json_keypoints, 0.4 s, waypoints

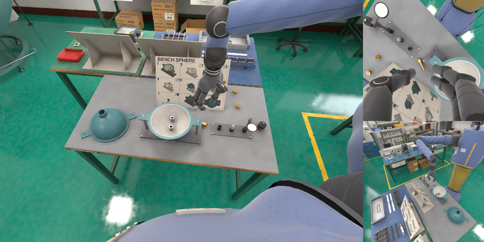R 620 -263 248, 1 -2 -100, -31 95 -2, 36, tips 0 -30 177, 15 28 178, -15 28 178. Head -13 55. Camera 127 -24 870, 55 -13 -82, -23 -97 0
{"arm": {"points": [618.9, -261.2, 367.8, 628.4, -289.5, 248.3, 610.9, -236.7, 247.3], "thumb": [0.0, -29.8, 177.1], "index": [15.2, 28.2, 178.3], "middle": [-15.2, 28.4, 177.9]}, "head": [-0.233, 0.961]}

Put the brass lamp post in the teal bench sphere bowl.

{"arm": {"points": [618.6, -260.9, 367.5, 607.5, -287.6, 247.7, 632.1, -237.6, 247.3], "thumb": [0.0, -29.9, 177.1], "index": [15.2, 28.2, 178.2], "middle": [-15.2, 29.0, 178.1]}}
